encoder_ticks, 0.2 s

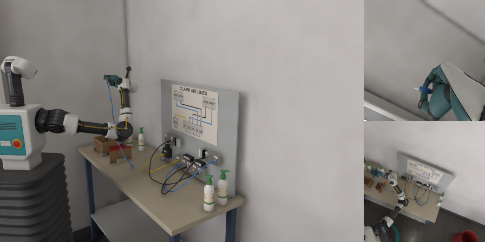R joints 50 57 103 118 -55 71, 494 -268 610, -5 99 17, 100 5 0, 1, tips 16 35 106, 19 56 108, 6 45 63, -10 43 56, -22 42 51. Torso joints 401. Base. Camera -1330 -900 809, 96 7 -26, 7 -100 0
2613,2701,3218,3393,1417,2853,1,16,35,106,19,56,108,6,45,63,-10,43,56,-22,42,51,401,0,0,2048

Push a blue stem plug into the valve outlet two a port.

2659,2675,3223,3317,1405,2924,0,18,45,101,21,45,102,6,45,63,-10,43,56,-21,41,51,401,0,0,2048
